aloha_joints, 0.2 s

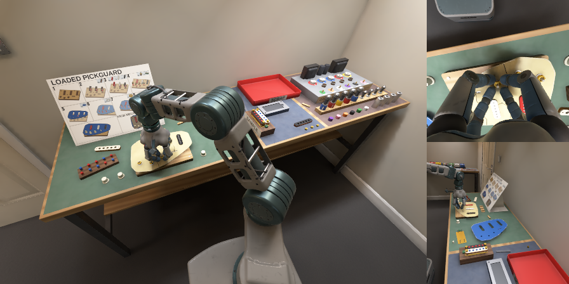R joints 20 -62 32 81 0 66 -1, 548 246 45, 1 0 -100, 74 68 0, 20, tips 0 -20 158, 20 0 157, 0 20 157, -20 0 158. Torso joints 475. Base. Head -13 47. Camera 18 145 647, 67 -16 -73, -23 -97 0
[0.343, -1.084, 0.563, 1.422, 0.007, 1.151, -0.011, 0.13, 0.000, -0.020, 0.158, 0.020, 0.000, 0.157, 0.000, 0.020, 0.157, -0.020, 0.000, 0.158, 0.475, 0.000, 0.000, 0.000, -0.230, 0.813]

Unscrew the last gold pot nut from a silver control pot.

[0.339, -1.073, 0.562, 1.418, -0.009, 1.162, 0.513, 0.13, 0.000, -0.020, 0.158, 0.019, 0.000, 0.157, 0.000, 0.020, 0.157, -0.020, 0.000, 0.158, 0.474, 0.000, 0.000, 0.000, -0.230, 0.813]
